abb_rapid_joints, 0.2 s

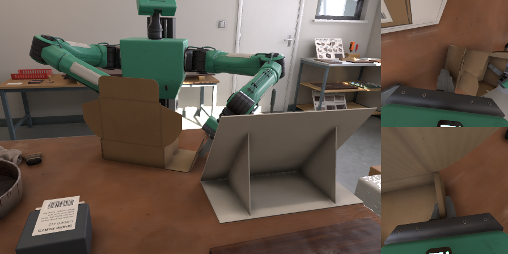R joints 102 18 -113 98 -108 69 -85, 642 -36 802, 42 -7 -91, -16 -99 1, 9. L joints 96 53 -108 81 127 -61 10, 673 300 820, 7 -55 -83, -12 -83 54, 0. Torso joints 486. Base. Camera 1516 339 1246, -93 -9 -37, -11 99 2
T_ROB_R: MoveAbsJ [102.1,17.8,-113.4,97.9,-107.6,69.5,-85.4], vmax, fine, tool0;
T_ROB_R: g_MoveTo 9.3;
T_ROB_L: MoveAbsJ [96.4,53.3,-107.7,81.3,127.3,-61.4,9.9], vmax, fine, tool0;
T_ROB_L: g_MoveTo 0.0;
Set_torso [485.9];
Set_base [0.0,0.0,0.0];

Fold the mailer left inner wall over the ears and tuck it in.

T_ROB_R: MoveAbsJ [102.1,17.0,-114.3,98.4,-110.3,69.8,-82.7], vmax, fine, tool0;
T_ROB_R: g_MoveTo 6.9;
T_ROB_L: MoveAbsJ [97.5,51.9,-106.8,80.9,128.1,-64.3,11.0], vmax, fine, tool0;
T_ROB_L: g_MoveTo 18.0;
Set_torso [485.0];
Set_base [0.0,-0.2,-0.1];
